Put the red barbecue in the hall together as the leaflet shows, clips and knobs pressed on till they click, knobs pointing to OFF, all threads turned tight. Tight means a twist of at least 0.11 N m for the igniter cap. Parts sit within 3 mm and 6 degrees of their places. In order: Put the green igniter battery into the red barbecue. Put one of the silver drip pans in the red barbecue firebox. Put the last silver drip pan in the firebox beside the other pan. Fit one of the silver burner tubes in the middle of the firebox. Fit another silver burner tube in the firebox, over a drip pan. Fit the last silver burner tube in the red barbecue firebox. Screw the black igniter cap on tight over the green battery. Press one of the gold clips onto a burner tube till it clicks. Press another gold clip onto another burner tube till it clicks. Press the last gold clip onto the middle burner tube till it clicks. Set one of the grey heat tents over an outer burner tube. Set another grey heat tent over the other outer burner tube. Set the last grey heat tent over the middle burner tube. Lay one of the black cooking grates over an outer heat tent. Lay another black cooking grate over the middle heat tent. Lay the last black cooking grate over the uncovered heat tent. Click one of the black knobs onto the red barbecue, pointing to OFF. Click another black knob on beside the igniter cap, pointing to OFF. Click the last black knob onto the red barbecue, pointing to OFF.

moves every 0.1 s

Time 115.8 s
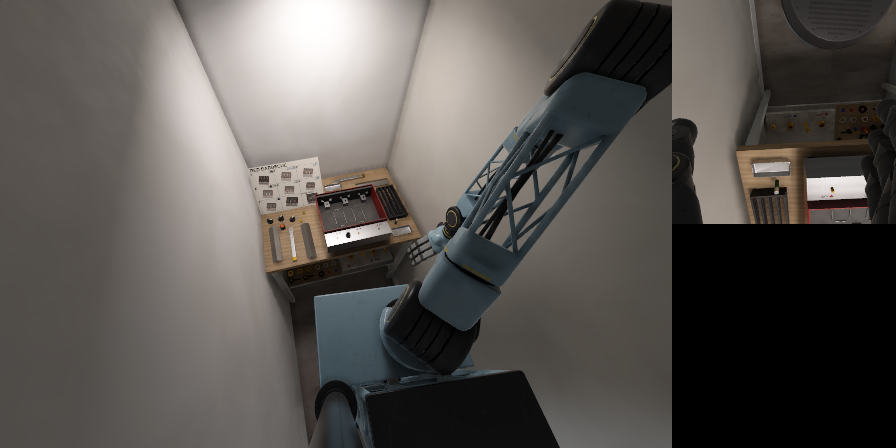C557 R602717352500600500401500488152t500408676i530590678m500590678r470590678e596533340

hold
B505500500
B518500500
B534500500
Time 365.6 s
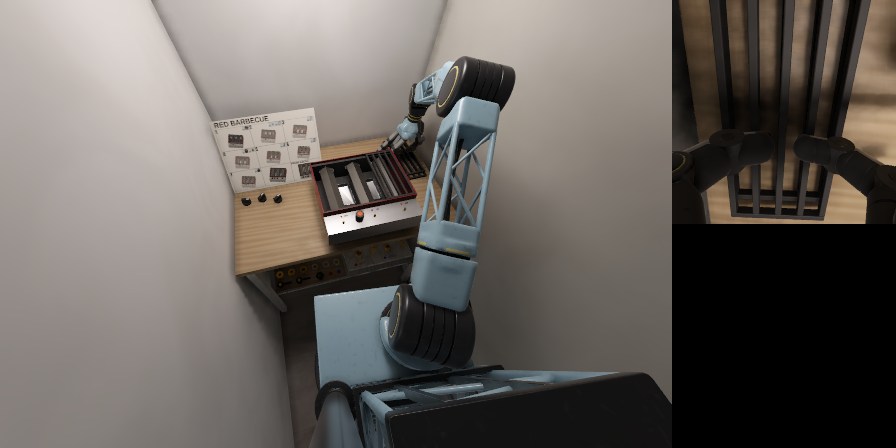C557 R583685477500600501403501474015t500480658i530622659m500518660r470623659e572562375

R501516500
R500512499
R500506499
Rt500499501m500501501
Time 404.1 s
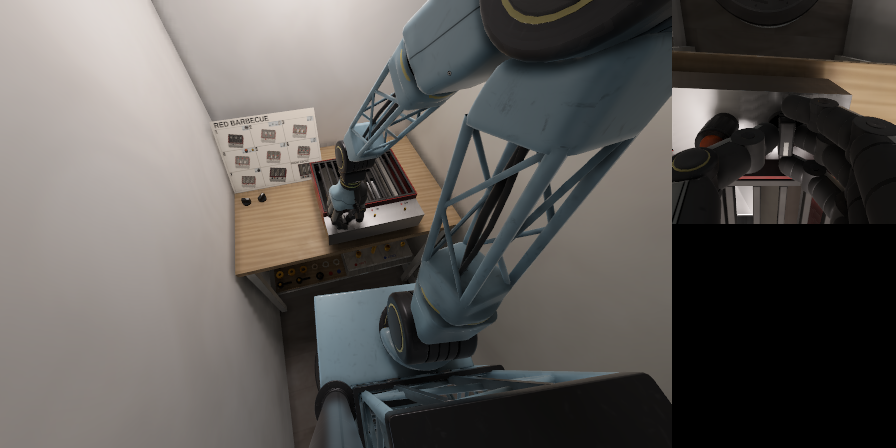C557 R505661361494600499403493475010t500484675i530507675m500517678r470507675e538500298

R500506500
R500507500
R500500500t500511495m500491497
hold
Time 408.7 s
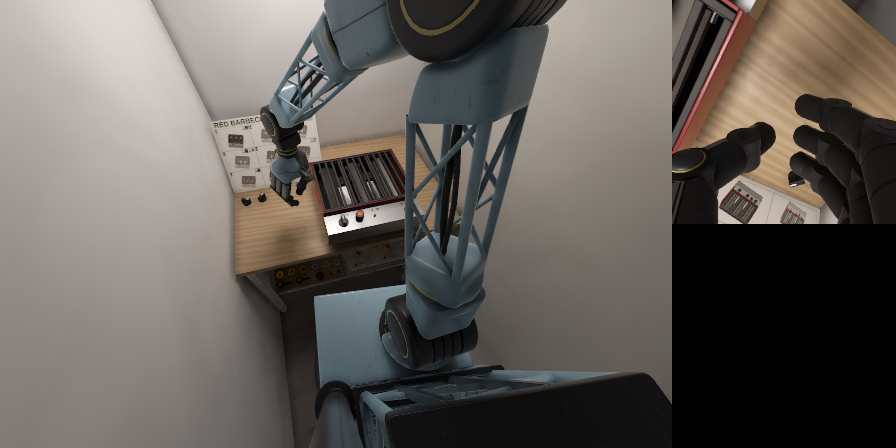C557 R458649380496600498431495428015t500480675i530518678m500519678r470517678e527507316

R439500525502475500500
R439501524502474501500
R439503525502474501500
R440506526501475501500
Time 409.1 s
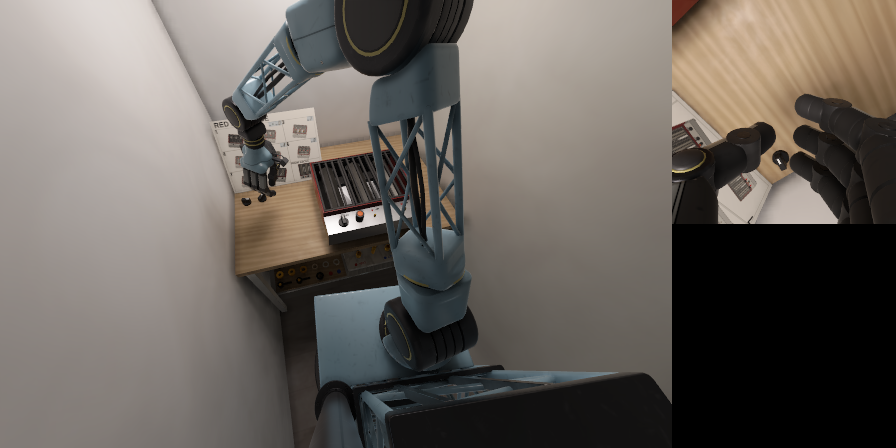C558 R433649391496600498462497408015t500480675i530518678m500519678r470517678e516518332

R440510524501477501500
R441516524502479501500
R444525522502481501500
R448534520501484501500
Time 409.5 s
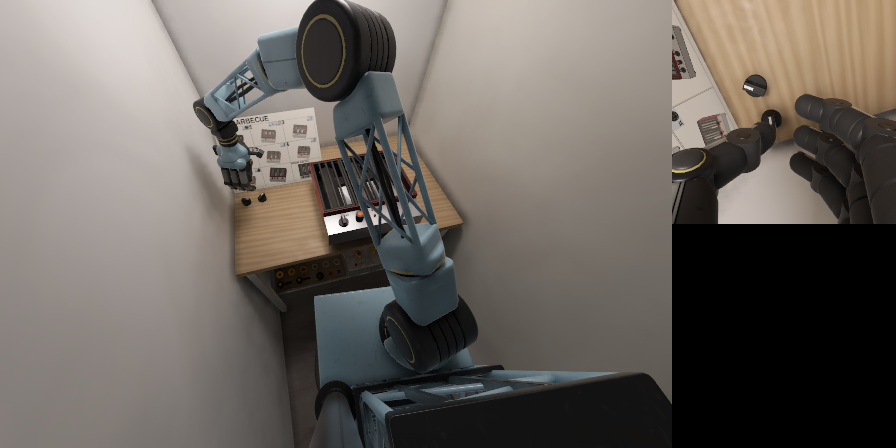C557 R409657400497600497491497400015t500480675i530518678m500519678r470517678e502534347

R459543516501488501500
R471548512502492501500e471537517
R484545507502494501500e479528511
R492536503
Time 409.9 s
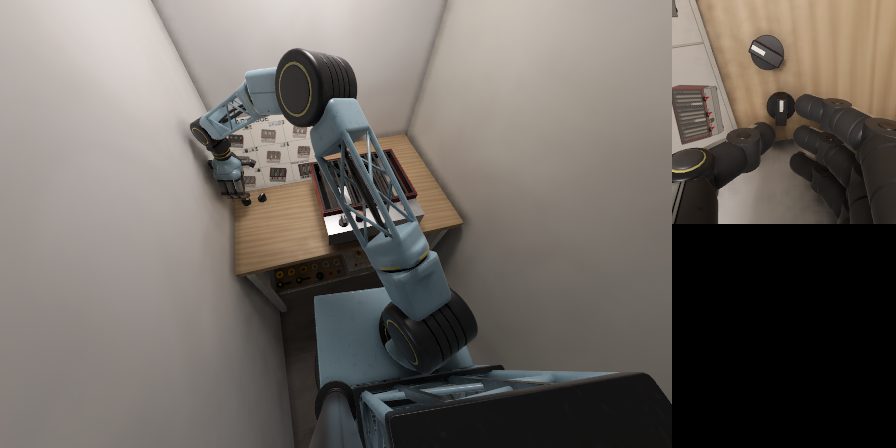C557 R398675405498600498503498400015t500480675i530518678m500519678r470517678e490551356

R499522502501499501500
R501509500
hold
hold
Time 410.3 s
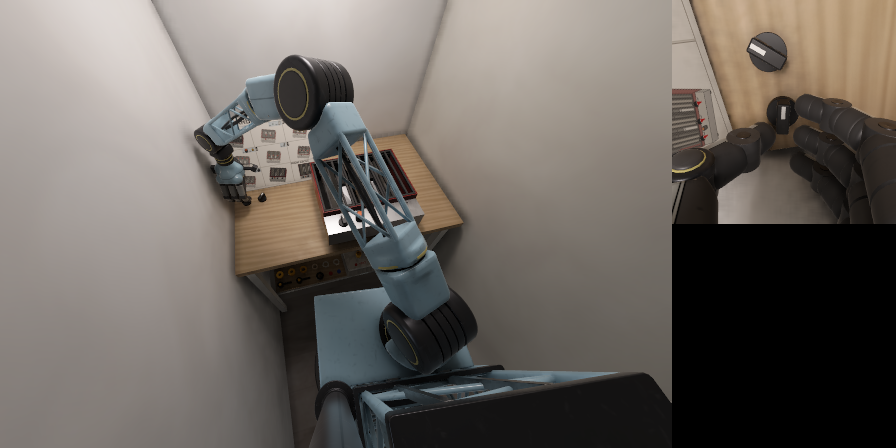C557 R398679405497600498503498400015t500480675i530518678m500519678r470517678e488554357

R501501500t500499501i500501500r500501500
R501506501t500498501i500502500m500501500r500502500
R501511501t500498500r500502500
R501515500
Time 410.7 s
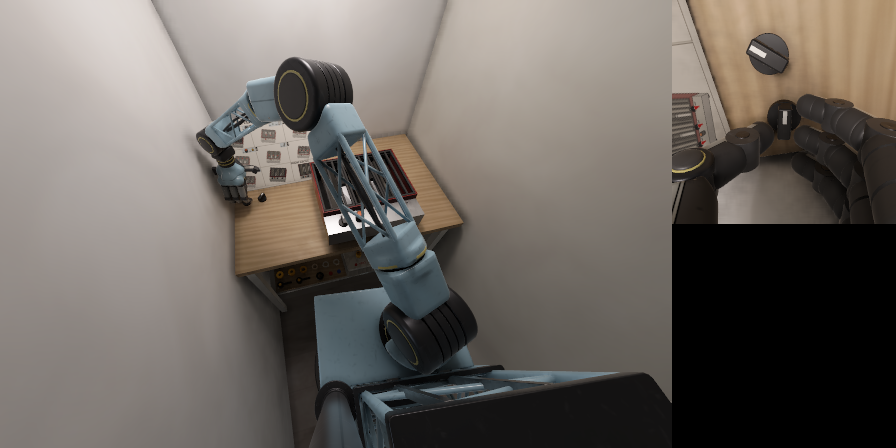C558 R398682405497600498503498400017t500478676i530520678m500519678r470519678e488555358

R501515499
R500512500
R500508500
R500504500
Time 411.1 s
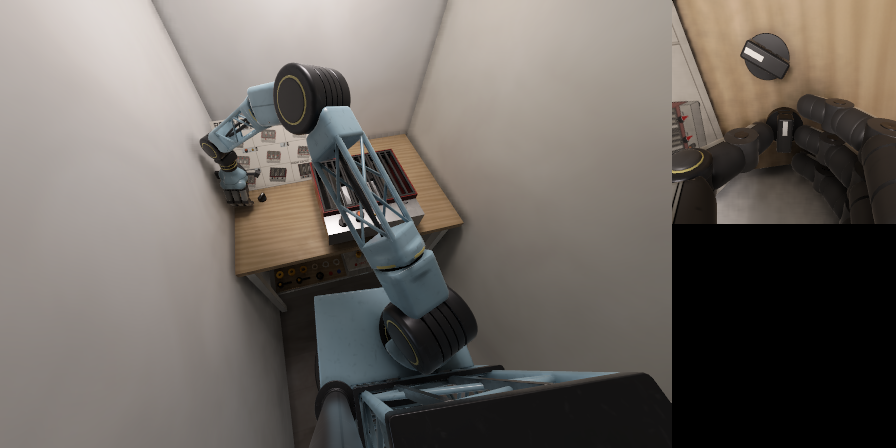C558 R398687405497600498503498400018t500478676i530520678m500520678r470519678e487557359

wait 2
Rt500503500i500496500m500496500r500497500
Rt500505500i500495500m500494500r500495500
Ri500495500
Rt500505500i500495500m500496500r500495500
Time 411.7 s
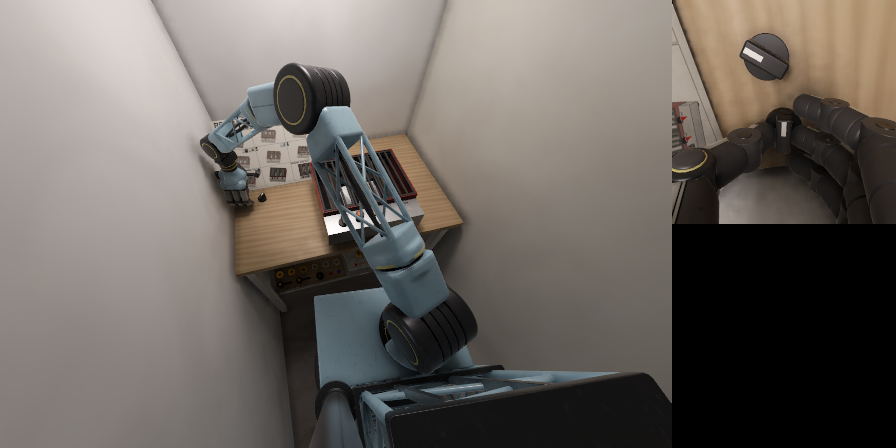C557 R398687405497600498503498400012t500481676i530516678m500516679r470516678e487557359

Rt500502499i500499500m500498499r500499500
Rt500507497i500498499m500495498r500498499
Rt500511495i500496498m500492497r500496498
Rt500512495i500495498m500492497r500496498
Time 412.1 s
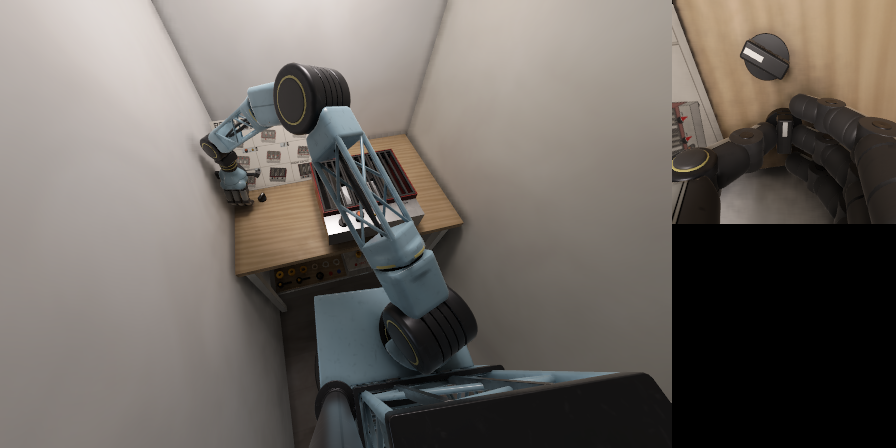C557 R398687405497600498503498400010t500483675i530512677m500516679r470512677e487557359

R500496500i500495498m500490496r500496498
R500488500r500497499
R502474499500503500500m500488496
R504460499500507500500
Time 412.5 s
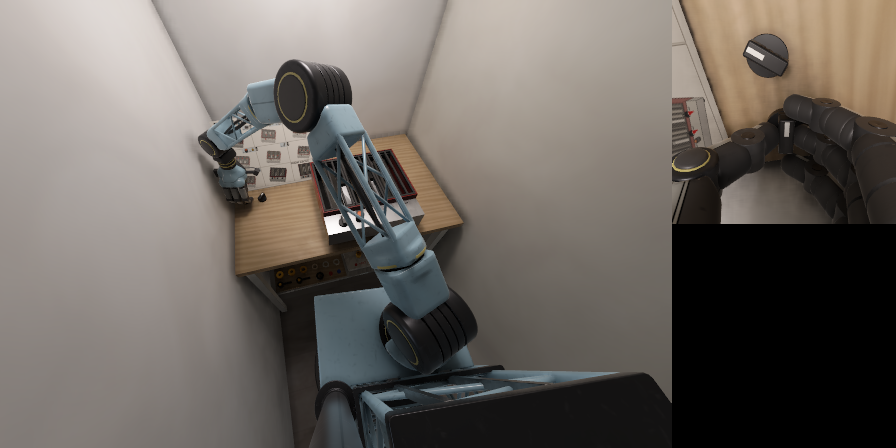C558 R398682405497600498501498400009t500484675i530508676m500517679r470508676e488555358

R510449498499512500500
R518444496499517500500
R529445492499523499500
R539450489499530498500
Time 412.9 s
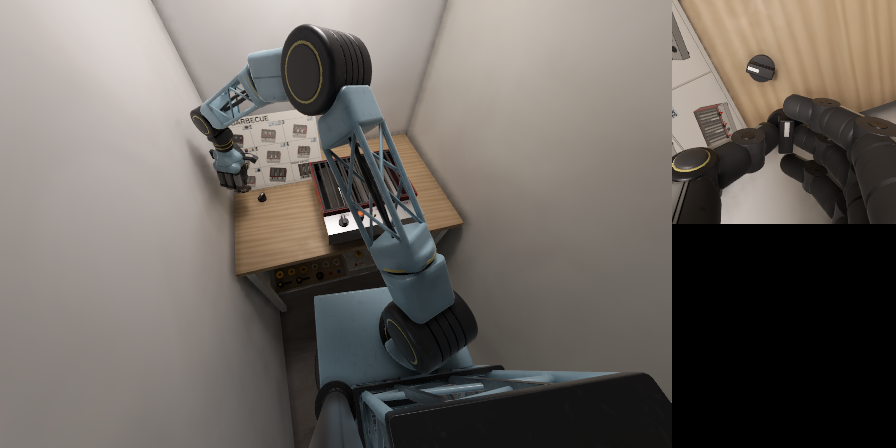C558 R403664404496600499483498402009t500484675i530508675m500517679r470508675e496540349

R546460488498537498500
R550470488498541498500
R551479487498544498500
R548485487498545498500
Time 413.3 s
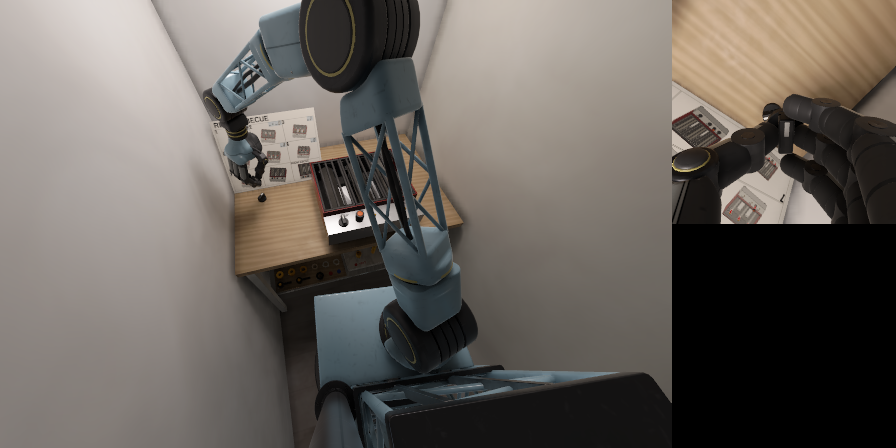C558 R422648398497600499435497424009t500484675i530508675m500517679r470508675e506523336

R546490487498545498500
R544494488499544498500
R543497488499544497500
R541498489499544497500
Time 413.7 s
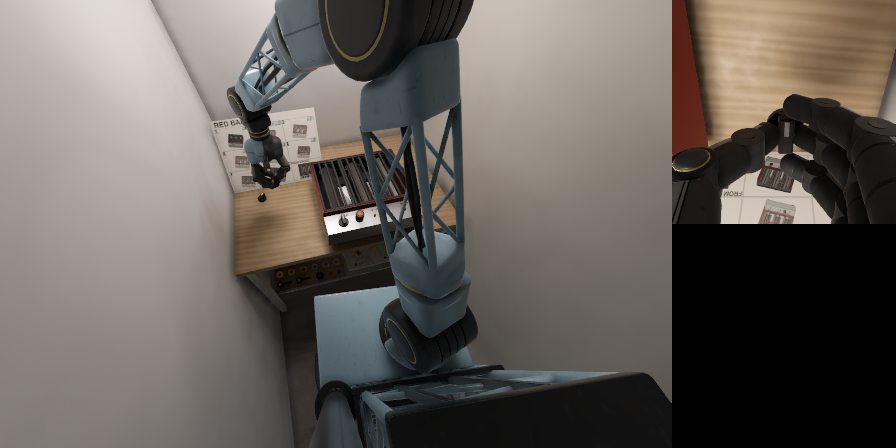C557 R443645393498600499401498486009t500484675i530508675m500517679r470508675e513514324

R541499490499544498500
R540499489499544498500
R540499489499544498500
R540500489499544498500
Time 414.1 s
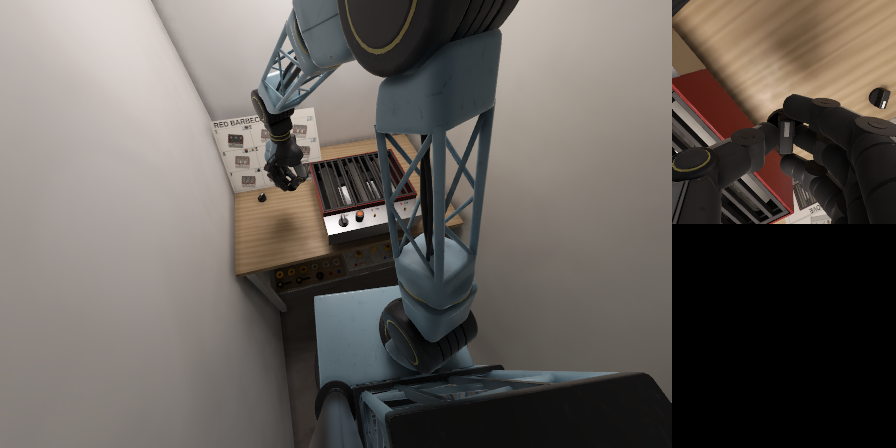C557 R459644388499600498412500547009t500484675i530508675m500517679r470508675e517508314

R540500489499545498500
R540500489500545498500
R539500489500544498500
R540500489500544497500
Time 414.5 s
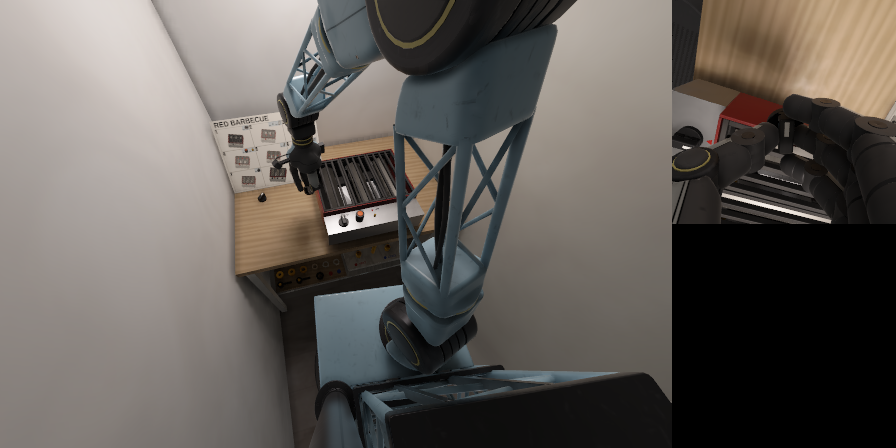C557 R476645384500600498458501591009t500484675i530508675m500517679r470508675e522504306

R541499489500544497500
R542500489500544498500
R543500488500544498500
R544500488500544498500
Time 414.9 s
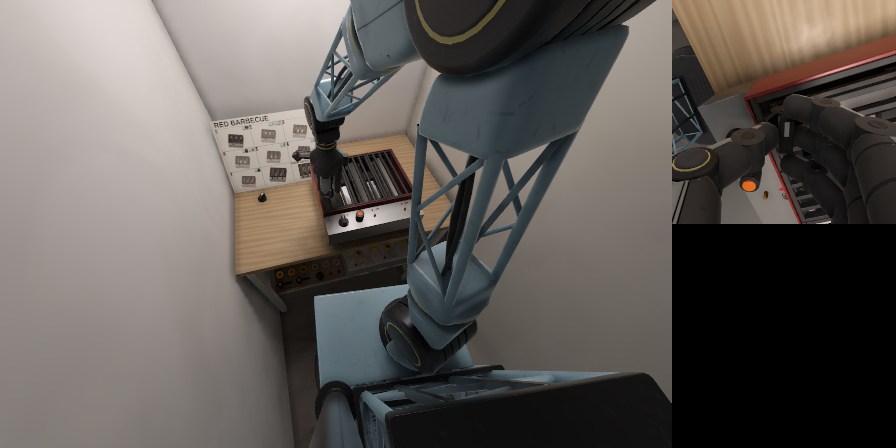C557 R493645379501600498520502598009t500484675i530508675m500517679r470508675e527501299

R546500487500544498500
R549499487501544498500
R553500486501544497500
R556502485501543497500
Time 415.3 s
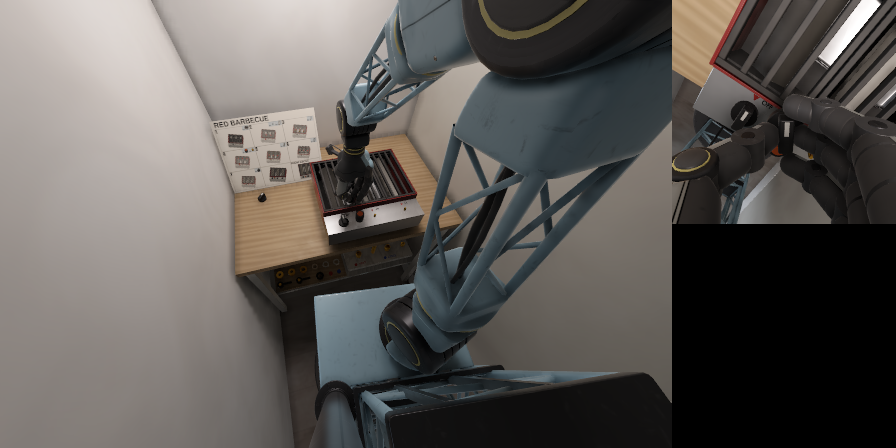C557 R513645374501600498574500567009t500484675i530508675m500517679r470508675e534499291

R554509485500538498500
R547520487500530498500
R532525491500520498500
R515524496500511498500
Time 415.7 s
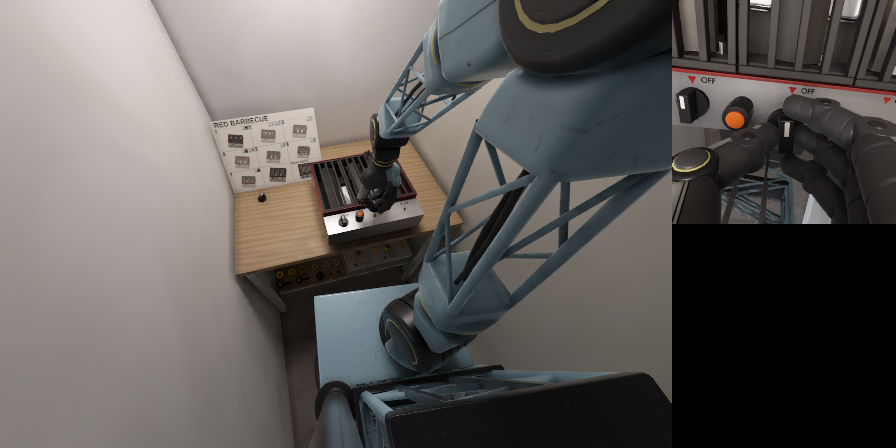C558 R532651368502600497596499528009t500484675i530508675m500517679r470508675e537499291

R505517499
Rt500510496m500487495
R500502500
hold
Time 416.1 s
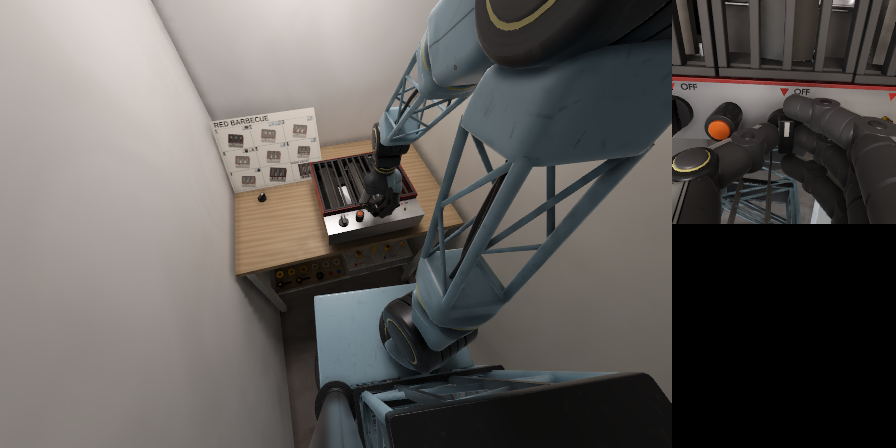C557 R534656368503600497597498524009t500484675i530508675m500517678r470508675e535500294

hold
R499501499501500499500
R498501498501501498500
R498502499501501498500
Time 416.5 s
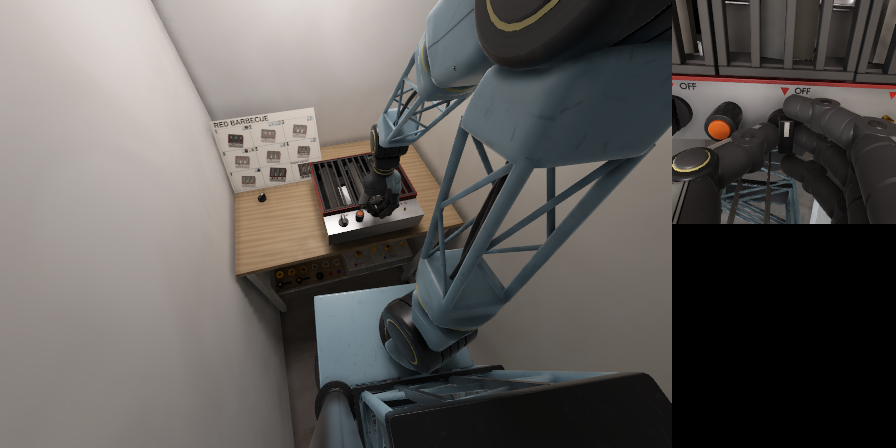C557 R533656368504600498597496524009t500484675i530508675m500517678r470508675e535499294

R499504500
R500506500
R501506500
R500506500
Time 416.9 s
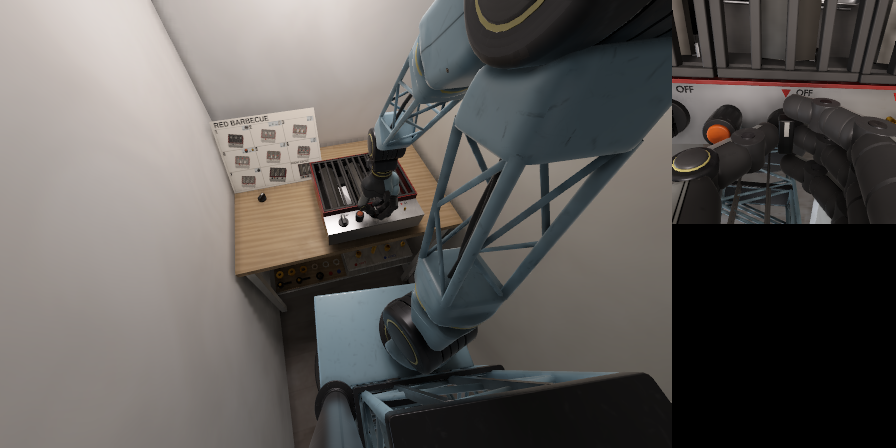C557 R533658368505600499597495524009t500484675i530508675m500517678r470508675e534500296

R500506500
R500506499e493502505
R500506499
R500506499
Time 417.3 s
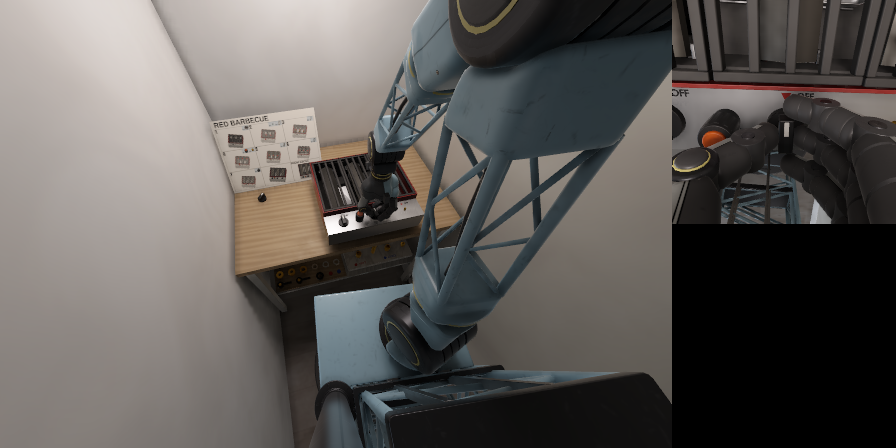C558 R533661368505600499597495524009t500484675i530508675m500517678r470508675e532501298

R501506499
R500506499
R500507499
hold
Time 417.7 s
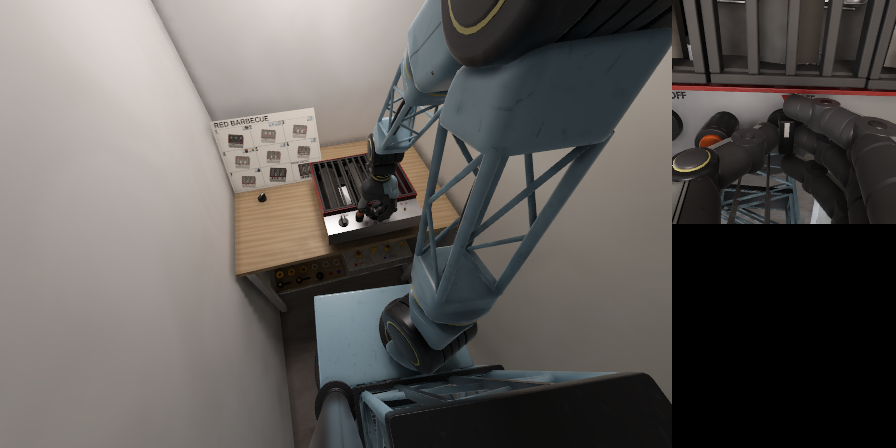C557 R533662368505600499597495524009t500484675i530508675m500517678r470508675e531501299

R500500500500500500500t500511495m500489497
hold
hold
hold
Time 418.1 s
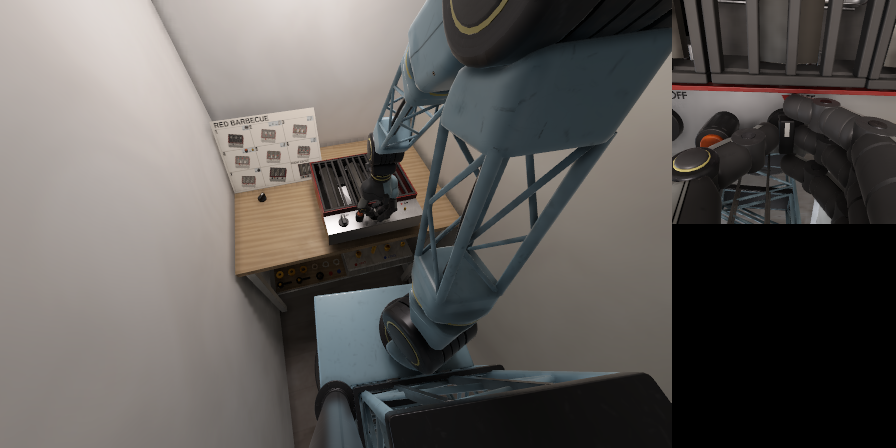C557 R533661368505600499597495524009t500484675i530508675m500517678r470508675e531501298

hold
hold
R500498499
R500497499
R501497499
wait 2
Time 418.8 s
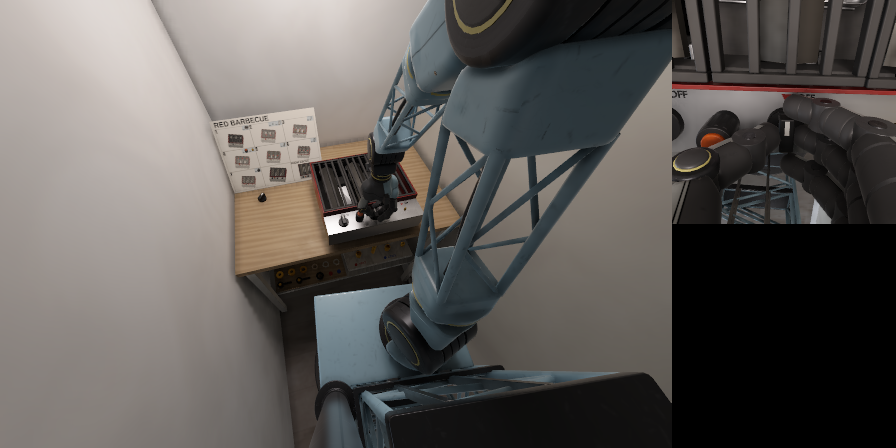C558 R533661368505600499597495524009t500485675i530508675m500517679r470508675e532501298

R500500500t500510496m500488496
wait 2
Rm500487496
Rt500506498m500492498
Rt500501500m500499500
Rt500499500i500501500m500501500r500501500
hold
Rt500499499i500502500m500501499r500502500
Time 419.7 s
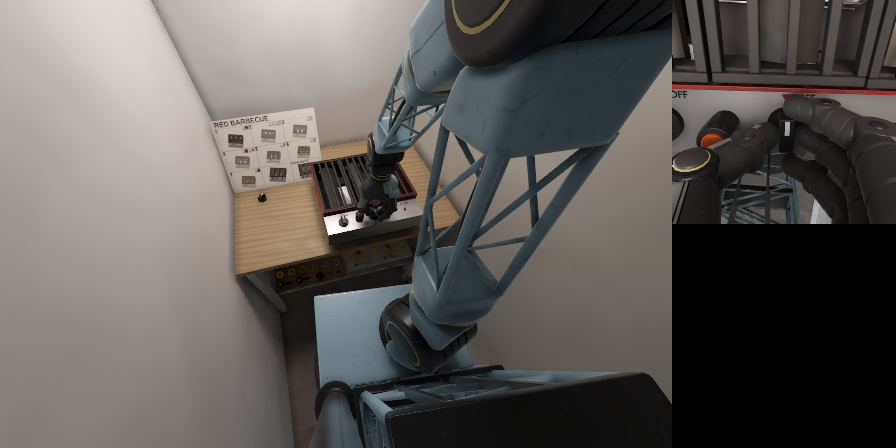C557 R533661368505600499597495524012t500483675i530509675m500519679r470509675e531501298

Ri500502500r500502500
Rt500497499i500504500m500504499r500504500
Rt500496500m500503500
hold
hold
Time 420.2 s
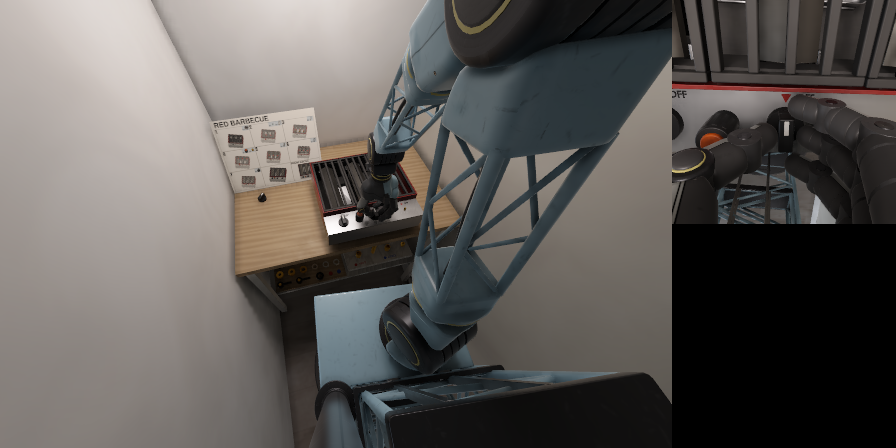C557 R533661368505600499597495524017t500482674i530512675m500522679r470512675e531501298

R500496500t500497500
R500488500t500496501
R496479501t500498501i500502501m500499500r500501501
R487471504500502499500i500505502r500504502
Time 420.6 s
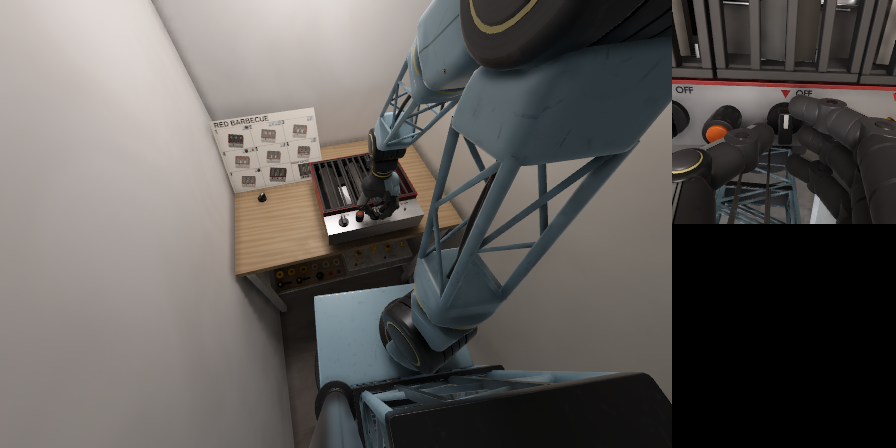C557 R533657368505600499597495523020t500479675i530513676m500522679r470513676e534500294

R473471510500503499500t500500501i500505502m500498500r500505502
R456482516500505500500i500505502r500505502
R444494520500506500500i500503501
R438501522500508500500
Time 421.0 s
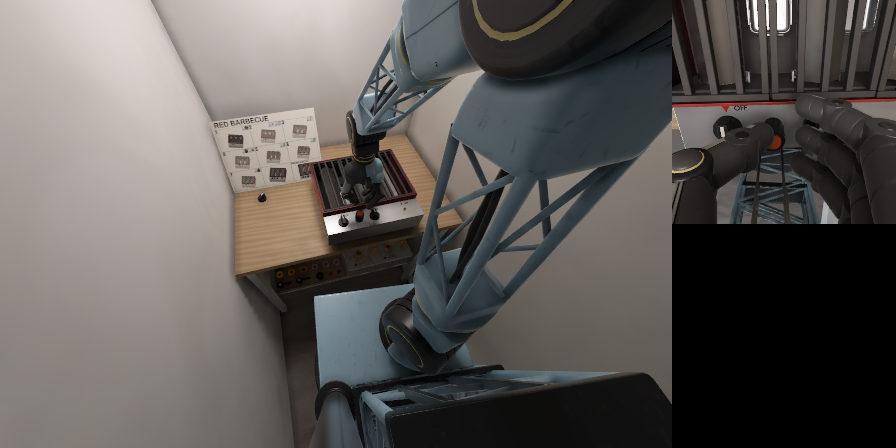C557 R520649373506600499598495518018t500479676i530518678m500520679r470518678e530500293

R438501521500509501500i500501500r500501500
R439500521501510502500t500499500r500501500
R439500522501510502500
R439500522501511501500
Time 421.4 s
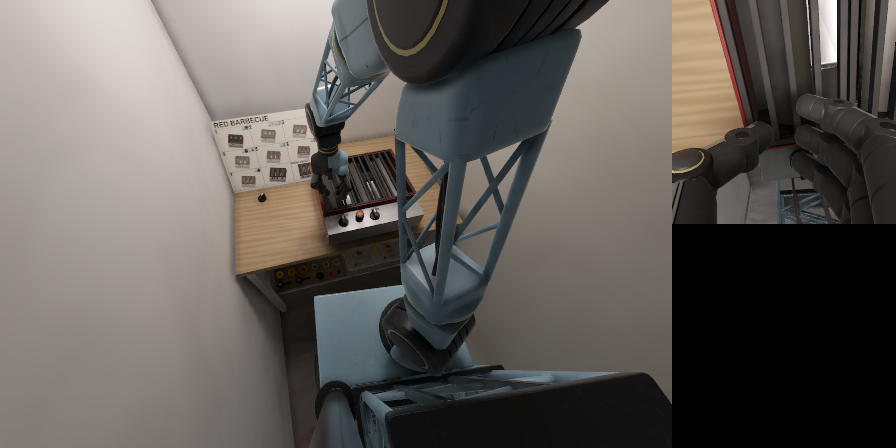C557 R491649383505600499600495504019t500478676i530519678m500520679r470519678e518504302

R439501522501511501500
R439500521501511501500
R439500521501511502500
R439501521501511502500
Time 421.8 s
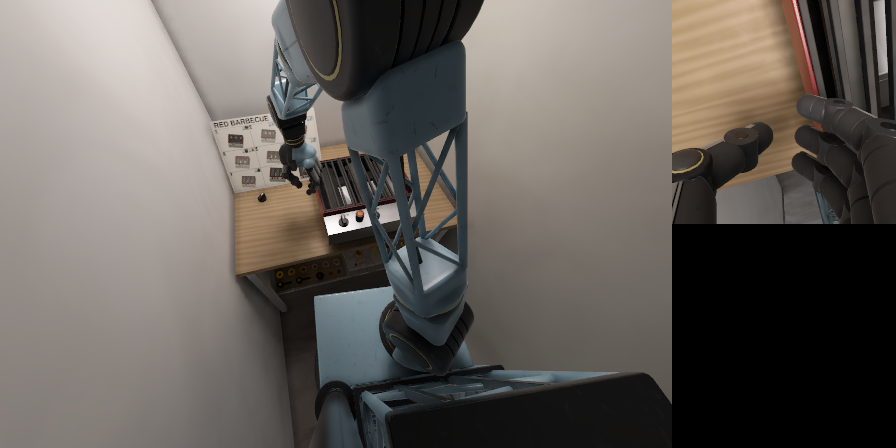C557 R466649391504600499599496487019t500478676i530519678m500520679r470519678e504510309

R440503522501511501500
R440505522501510501500
R440510521501510501500
R442515521501509502500
